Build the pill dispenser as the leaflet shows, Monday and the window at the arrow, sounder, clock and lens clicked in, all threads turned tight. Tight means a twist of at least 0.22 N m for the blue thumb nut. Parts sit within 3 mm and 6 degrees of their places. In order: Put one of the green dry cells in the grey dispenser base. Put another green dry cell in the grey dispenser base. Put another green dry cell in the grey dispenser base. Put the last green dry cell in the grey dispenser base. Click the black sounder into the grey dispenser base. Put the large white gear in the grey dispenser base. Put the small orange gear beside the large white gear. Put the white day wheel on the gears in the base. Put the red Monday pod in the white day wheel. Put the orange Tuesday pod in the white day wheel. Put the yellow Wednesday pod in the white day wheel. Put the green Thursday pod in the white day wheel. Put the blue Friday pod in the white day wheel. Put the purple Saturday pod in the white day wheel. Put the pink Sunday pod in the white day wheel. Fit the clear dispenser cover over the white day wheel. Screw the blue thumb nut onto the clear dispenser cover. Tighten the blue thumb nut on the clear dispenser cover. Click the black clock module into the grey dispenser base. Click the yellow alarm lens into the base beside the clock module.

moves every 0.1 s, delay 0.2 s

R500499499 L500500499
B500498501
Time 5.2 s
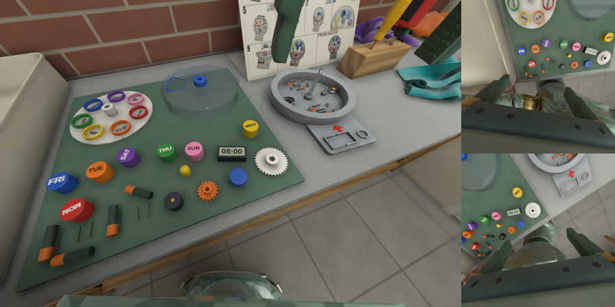C556 R526515284500600500600500498110e594484274 L444507271500600500600500499110e385490256 E501556

B500491504
B500482508
B501473512
B501465515
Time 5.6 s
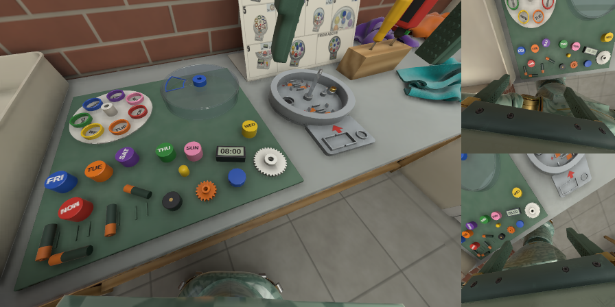C556 R526515284501600500600500498110e594484274 L444507271501600500600499499110e385490257 E501556

R501500500 L501499500 B501458518
B501452522
B502445524
B502440526
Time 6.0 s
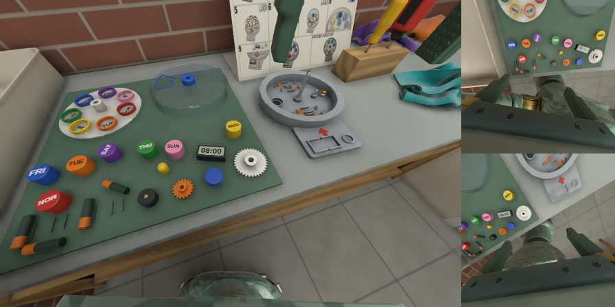C556 R526515284500600500600500498110e594484274 L444507271501600500600499499110e385490257 E501556

B503437528
B503434529
B503432530
B502431530
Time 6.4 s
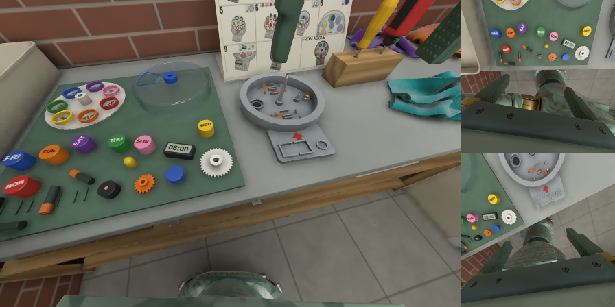C556 R526515284500600500600500498110e594484274 L444507271501600500600499499110e385490256 E501556

B502432530
B503435529
B503438528
B502442526
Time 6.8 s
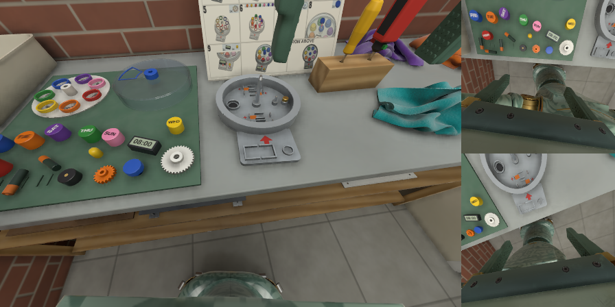C556 R526515284500600500600500498110e593484275 L444506271500600500600500499110e385490257 E501556

B501447523
B501453520
B501460518
B501468514
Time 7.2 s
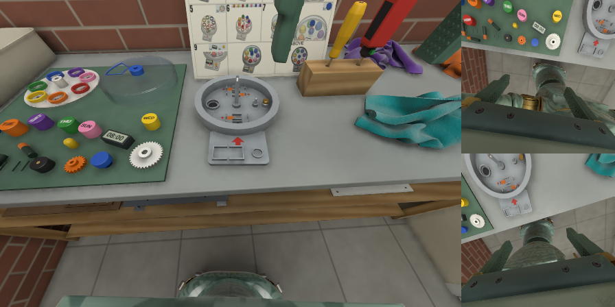C556 R526515284500600500600500498110e593484274 L444506271500600500600500499110e385490257 E501556

B501476510
B500485507
B500493503
hold
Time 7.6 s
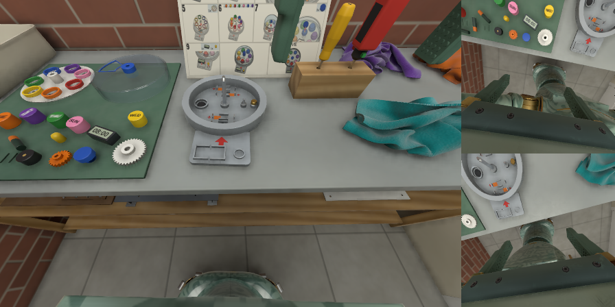C556 R526515284500600500600500498110e593484274 L444506271500600500600500499110e384490256 E501556

hold
hold
hold
E501500
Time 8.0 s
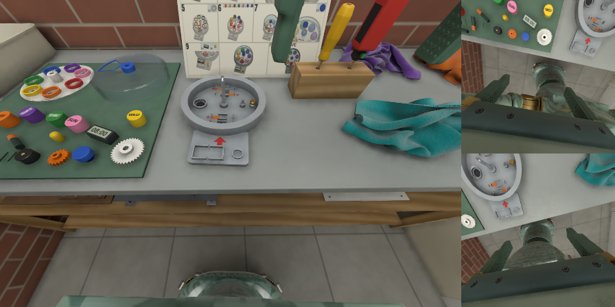C556 R526515284500600500600500498110e594484274 L444507271500600500600500499110e385490256 E501556

E517497
E545491
E577484
E597480
E598480
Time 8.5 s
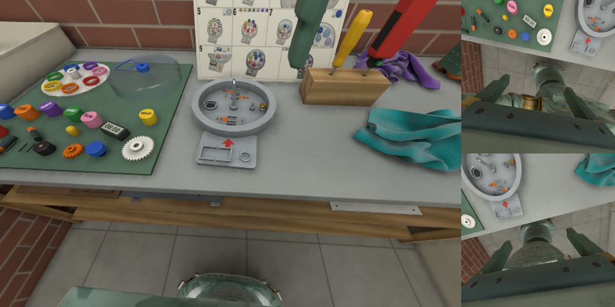C555 R532515281500600500599500488110e597484264 L448507277500600500599500488110e388490268 E507555

E578484
hold
hold
hold
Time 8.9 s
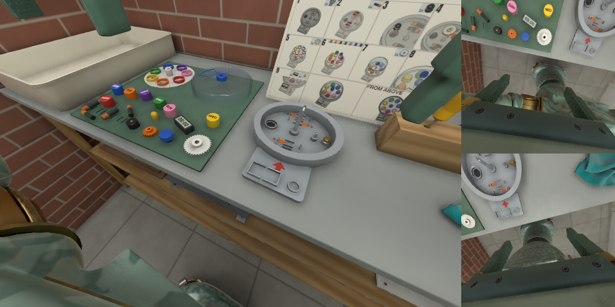C550 R548517264500600500586500449110e602486222 L470508293501600500587500450110e411491309 E530550

hold
hold
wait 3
R501500500500500501500
R505499500500501504500
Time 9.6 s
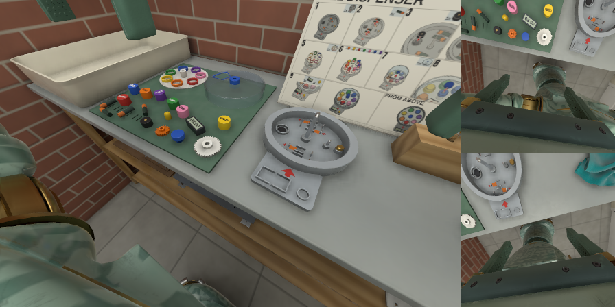C550 R549517263500600500585500447110e602486220 L472509294501600500585500448110e413492311 E532550

R510499500500502507500
R514500500501504510500e519520494
R519501501501505513500e524527492
R525502501501507515500e526531487
